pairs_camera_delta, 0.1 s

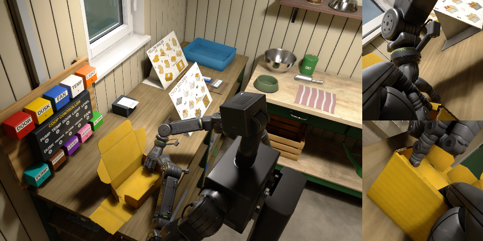R -134 245 1553, -11 83 55, -44 45 -77, 54, tips 12 9 104, 17 76 106, 4 76 105, -11 77 102, -26 94 81. L -80 226 1481, -16 49 86, 25 86 -44, 0, tips 18 -37 68, 14 -42 105, 5 -36 62, -8 -34 56, -19 -32 51. Base. Camera 1210, 6 -77 -64

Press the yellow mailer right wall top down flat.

R: position x=+0 y=-27 z=-18 rotation rx=-0.1 ry=+0.1 rz=-0.1 grip=-1 thumb thumb_x=+0 thumb_y=+1 thumb_z=+0 index index_x=+0 index_y=-1 index_z=+0 middle middle_x=+0 middle_y=+0 middle_z=+0 ring ring_x=+0 ring_y=+0 ring_z=+0 little little_x=+0 little_y=+0 little_z=+0 | L: position x=-5 y=-8 z=-10 rotation rx=-2.3 ry=-0.1 rz=-0.4 thumb thumb_x=+0 thumb_y=-1 thumb_z=+1 index index_x=+7 index_y=+20 index_z=-10 middle middle_x=+0 middle_y=+0 middle_z=+1 ring ring_x=+0 ring_y=+0 ring_z=+1 little little_x=+0 little_y=+0 little_z=+0 | base forward=+0 left=+0 turn_left=+0.0
